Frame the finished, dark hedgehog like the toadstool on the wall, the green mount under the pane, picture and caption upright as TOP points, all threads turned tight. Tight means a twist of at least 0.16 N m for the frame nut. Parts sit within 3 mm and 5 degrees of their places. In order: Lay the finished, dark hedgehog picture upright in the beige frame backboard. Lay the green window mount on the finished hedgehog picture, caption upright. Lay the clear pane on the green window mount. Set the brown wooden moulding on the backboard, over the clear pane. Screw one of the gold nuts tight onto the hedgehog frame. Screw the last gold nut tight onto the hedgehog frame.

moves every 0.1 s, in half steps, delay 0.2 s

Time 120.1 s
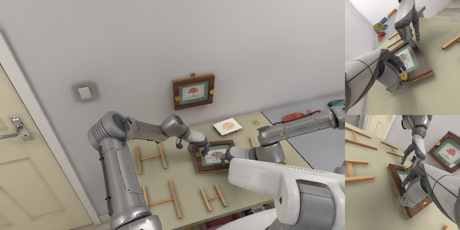C540 R557716409483598512421479557020t514526634i516576635m507547580r489543572e657622388 L524714428502600500404502471035t514475634i526424635m507423635r489456571e450617370

Ri501498501 L501500498502422500500
L501500498500426502500
L500500498500432502500
L500502500500436502500
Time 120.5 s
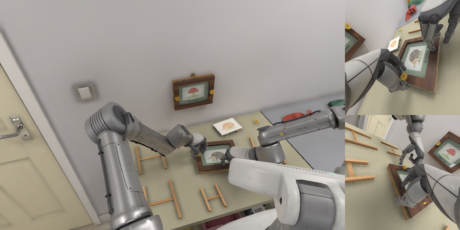C540 R557716409483598512421479557020t514526634i516576635m507547580r489543572e657622388 L524714428503600502439503421035t514475634i526424635m507423635r489456571e453607368

L500502500500442502500e537498509
L500500498500450502500e519516510
L498502499500470502500
hold
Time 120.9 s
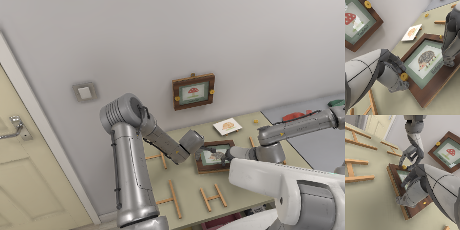C540 R557715409483598512421479557020t514526634i516576635m507547580r489543572e657622388 L524714428501600502484502401035t514475634i526424635m507423635r489456571e463602370

hold
hold
hold
hold
